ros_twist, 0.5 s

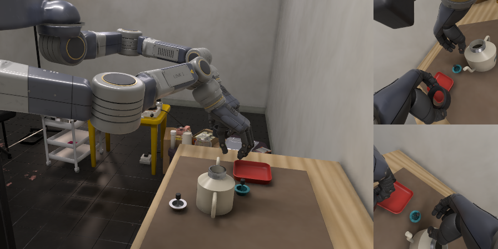R 589 158 1007, 1 0 -100, 100 -6 1, 26, tips 15 26 124, 21 67 125, 4 67 125, -13 68 122, -28 70 109. L 551 309 1008, 0 0 -100, -90 43 0, 50, tips 15 -12 124, 23 -76 125, 6 -77 125, -10 -43 56, -22 -42 51. Base. Camera 579 -669 1388, -14 92 -36, 99 16 5

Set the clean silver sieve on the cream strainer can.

right_twist: {linear: {x: -0.179, y: -0.129, z: -0.030}, angular: {x: 0.01, y: 0.00, z: -0.74}}
right_gripper: {position: 0.026}
right_thumb: {thumb_x: 0.000, thumb_y: 0.000, thumb_z: 0.000}
right_index: {index_x: 0.000, index_y: 0.000, index_z: 0.000}
right_middle: {middle_x: 0.000, middle_y: 0.000, middle_z: 0.000}
right_ring: {ring_x: 0.000, ring_y: 0.000, ring_z: 0.000}
right_little: {little_x: 0.000, little_y: 0.000, little_z: 0.000}
left_twist: {linear: {x: 0.000, y: 0.000, z: 0.000}, angular: {x: 0.00, y: 0.00, z: 0.00}}
left_gripper: {position: 0.035}
left_thumb: {thumb_x: 0.000, thumb_y: 0.000, thumb_z: 0.000}
left_index: {index_x: 0.000, index_y: 0.000, index_z: 0.000}
left_middle: {middle_x: 0.000, middle_y: 0.000, middle_z: 0.000}
left_ring: {ring_x: 0.000, ring_y: 0.000, ring_z: 0.000}
left_little: {little_x: 0.000, little_y: 0.000, little_z: 0.000}
cmd_vel: {linear: {x: 0.000, y: 0.000}, angular: {z: 0.000}}
